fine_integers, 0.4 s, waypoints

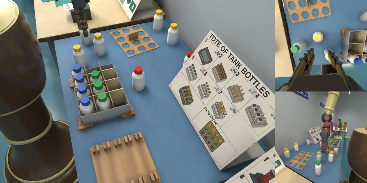R 402 103 167, 1 -2 -100, -1 -100 2, 53. Base. Camera 322 -855 777, 22 63 -75, 94 -34 0
40151,10342,16685,31234,-194,189,5350,0,0,0

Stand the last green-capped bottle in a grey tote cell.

40937,23228,16273,31453,-187,27,5351,16,15,1
